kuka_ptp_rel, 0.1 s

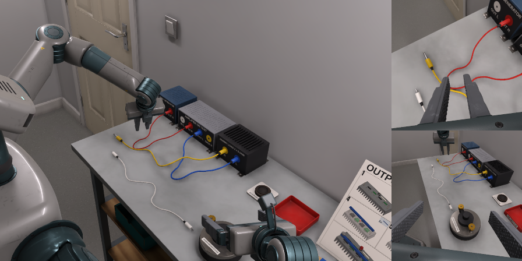R joints 25 60 14 130 -67 84 -8, 450 -280 291, 32 78 -53, 89 -44 -10, 128. L joints 113 43 -124 109 -103 87 134, 624 376 111, 18 47 -87, 94 -35 0, 27. Torso joints 694. Base. Camera -30 -678 974, 54 61 -58, 77 -64 3

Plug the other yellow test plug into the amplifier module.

L: PTP_REL {A1 -1.08, A2 1.31, A3 0.17, A4 -0.55, A5 0.22, A6 0.66, A7 2.30}
